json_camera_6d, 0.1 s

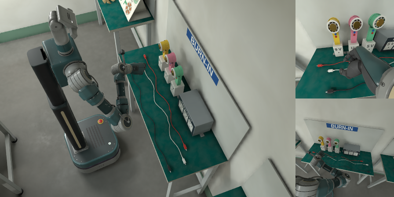R -50 -215 1868, 9 -15 98, 100 0 -9, 16, tips 15 25 125, 15 68 125, 6 44 74, -10 40 66, -21 39 60. Base. Camera 2396, 0 -54 -84
{"arm": {"position": [-0.050, -0.215, 1.868], "rotation": [-0.010, -0.989, -0.147, 0.996, 0.003, -0.092], "gripper": 0.016, "thumb": [0.015, 0.025, 0.125], "index": [0.015, 0.068, 0.125], "middle": [0.006, 0.044, 0.074], "ring": [-0.010, 0.040, 0.066], "little": [-0.021, 0.039, 0.060]}, "base": [0.000, 0.000, 0.000]}

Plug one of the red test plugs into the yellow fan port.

{"arm": {"position": [-0.078, -0.217, 1.902], "rotation": [0.129, -0.972, -0.197, 0.975, 0.160, -0.152], "gripper": 0.016, "thumb": [0.015, 0.025, 0.125], "index": [0.015, 0.068, 0.126], "middle": [0.006, 0.044, 0.074], "ring": [-0.010, 0.040, 0.066], "little": [-0.021, 0.039, 0.060]}, "base": [0.000, 0.000, 0.000]}
